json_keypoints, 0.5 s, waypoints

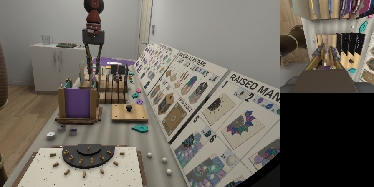R 485 282 155, 0 0 -100, 94 35 0, 16. Base. Camera 868 -489 359, -18 92 -34, 97 22 9
{"arm": {"points": [485.2, 282.2, 275.3, 468.0, 275.5, 155.4, 501.7, 288.1, 155.3]}, "base": [0.0, 0.0, 0.000]}

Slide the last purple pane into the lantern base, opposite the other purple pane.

{"arm": {"points": [486.0, 282.5, 240.1, 468.6, 275.7, 120.2, 502.4, 288.3, 120.0]}, "base": [0.1, -0.1, 0.000]}
